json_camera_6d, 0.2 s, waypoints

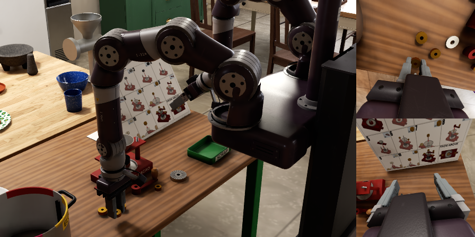R 16 -64 1768, -57 43 69, 60 -36 72, 94. L -180 269 1417, 0 89 46, 58 -37 72, 25. Base. Camera 1786, 0 -89 -45
{"right": {"position": [0.016, -0.064, 1.768], "rotation": [-0.559, -0.827, 0.053, 0.598, -0.358, 0.717], "gripper": 0.094}, "left": {"position": [-0.180, 0.269, 1.417], "rotation": [-0.813, -0.266, 0.518, 0.582, -0.374, 0.722], "gripper": 0.025}, "base": [0.000, 0.000, 0.000]}

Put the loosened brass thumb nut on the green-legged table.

{"right": {"position": [0.017, -0.065, 1.768], "rotation": [-0.558, -0.828, 0.054, 0.598, -0.357, 0.717], "gripper": 0.094}, "left": {"position": [-0.188, 0.287, 1.414], "rotation": [-0.762, -0.295, 0.576, 0.648, -0.342, 0.681], "gripper": 0.015}, "base": [0.000, 0.000, 0.000]}
